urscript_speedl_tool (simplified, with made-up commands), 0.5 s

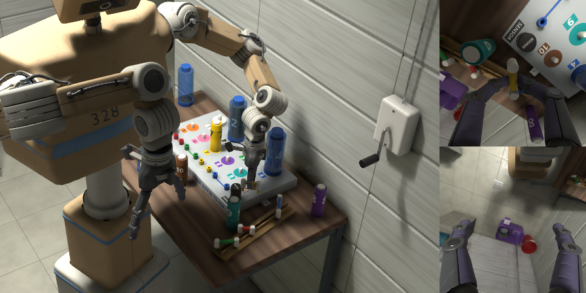R -91 905 943, 0 100 0, 61 0 80, 126, tips 0 -74 146, 0 74 147. L 146 1273 1471, 1 100 0, 22 -1 98, 5, tips 0 12 145, 0 -10 146. Base. Camera 1410, 2 61 79, 100 -4 0

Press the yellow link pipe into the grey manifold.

right: speedl(in_tool([0.001, 0.001, 0.000, 0.00, 0.00, 0.00]), a=5)
right: rq_move(0)
right: set_thumb([0.000, 0.000, 0.000])
right: set_index([0.000, 0.000, 0.000])
left: speedl(in_tool([0.170, 0.136, -0.002, 0.00, 0.00, 0.63]), a=5)
left: rq_move(255)
left: set_thumb([0.000, 0.000, 0.000])
left: set_index([0.000, 0.000, 0.000])
set_base([0.000, 0.000, 0.000])
